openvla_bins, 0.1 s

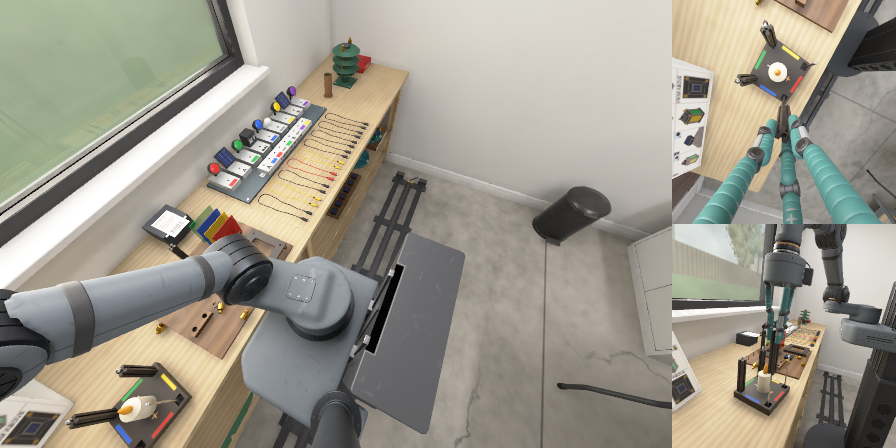R -490 438 415, 0 53 85, 75 -56 35, 22. Base. Camera 839, 0 -53 -85

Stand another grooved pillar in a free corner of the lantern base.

128 134 137 128 128 128 0 128 128 128
